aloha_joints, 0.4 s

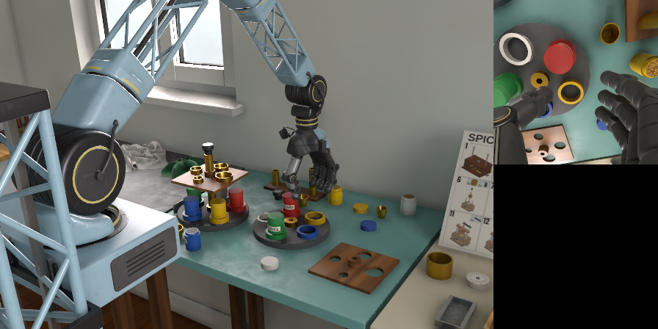R joints -3 47 -6 96 7 37 9, 772 -13 106, 2 -1 -100, 96 -27 2, 66, tips 0 -46 176, 30 43 178, 0 43 178, -30 43 178. Torso joints 568. Camera -401 -733 713, 73 58 -36, 61 -79 -5
[-0.056, 0.813, -0.102, 1.674, 0.116, 0.643, 0.165, 0.43, 0.000, -0.046, 0.176, 0.030, 0.043, 0.178, 0.000, 0.043, 0.178, -0.030, 0.043, 0.178, 0.568]

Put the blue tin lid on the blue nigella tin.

[0.003, 0.909, -0.222, 1.533, 0.263, 0.723, 0.474, 0.43, 0.000, -0.046, 0.176, 0.030, 0.043, 0.178, 0.000, 0.043, 0.178, -0.030, 0.043, 0.178, 0.568]
